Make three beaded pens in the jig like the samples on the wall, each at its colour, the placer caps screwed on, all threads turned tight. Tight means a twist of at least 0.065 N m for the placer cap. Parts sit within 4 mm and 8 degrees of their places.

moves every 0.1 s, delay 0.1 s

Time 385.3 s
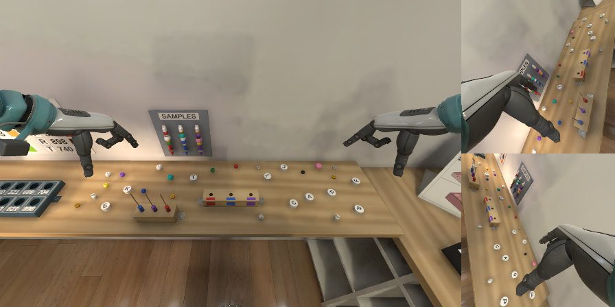C545 R585575324500600500442500581065t515491624i515599626m506543574e638550249 L436575322500600500443500418062t515508624i515405626m506457574e375555255 E500545

R494506500i500492498 L499513496500499499500t500491500i500510500
R493507500i500491490 L499515495499499499500i500511500
R492508500t500501497i500488482 L499516495499499498500t500495499i500511500
R491508500t500505493i501490485 L499519495499499498500t500492500i500512500
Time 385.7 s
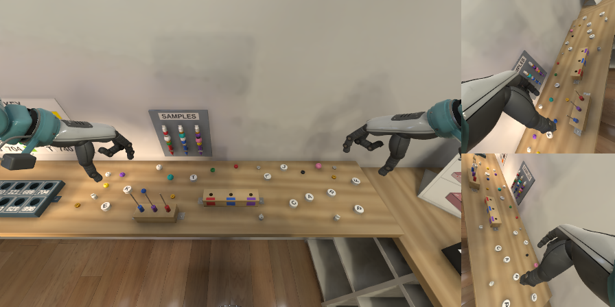C545 R582577324500600500442500581045t515503625i516583619m506543574e637552251 L436581321502600498445500417043t515496625i515420626m506457574e373554251 E500545

R490509500t500510485i501491492 L499521495499499498500t500490500i500505500
R489511500t500511484i501490498 L500522496499499498500t500491500i500506500
R488512500t500510489i500495500 L499522497499499498500t500491500
R488512500t501510495i501495500 L499523497499499498500t500490500i500504500
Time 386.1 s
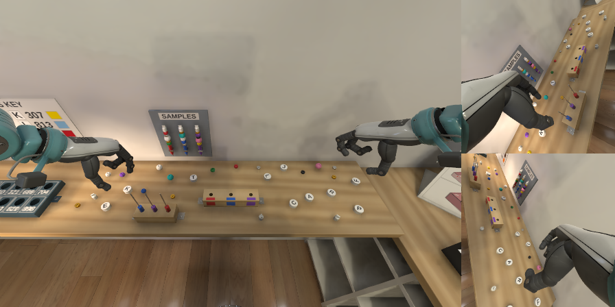C545 R578582324500600500442500581026t516515609i517570608m506543574e636555252 L436590319505600497446500416027t515486625i515430626m506457574e372554246 E500545

R488512500t501510498 L499523498499498498500t500497500
R487512500t500501499i501495499m500500499 L500522498t500494498i501508498m500500499
R487512500t500497500i500499500m499500500 L500522498499499499500t500497500i500501500m500499500
R488512500t501502500 L499523499499499498500t500496499i500501499
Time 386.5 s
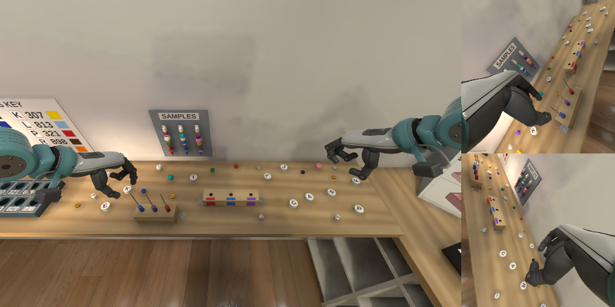C545 R572587324500600500442500581017t516523606i518566607m506543574e634559255 L435600318507600496448500415016t515478624i516436625m506457574e372555244 E500545

R490512499 L500521499499499498500t500492499i500505499m500500498
R492512499 L500520499499499498500t499500500i500498500m499500500
R493511500t500503499i500496499m501500499 L500517500499499499500t500497500i500501500
R494511500t500501500i500501500m501500500 L499515500499499499500t500502501i499495501m500500501
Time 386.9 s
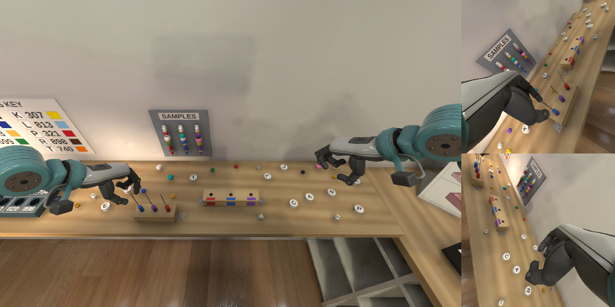C545 R568592324500600500442500581014t517526606i518566608m506543574e633562256 L435609317510599494449500414012t515473624i516436625m506456573e372557243 E500545

R497510500i500501500 L499513500499499499500
R498510500 L500511500
R499509500 L501509500500499499500
R499507500 L500507500
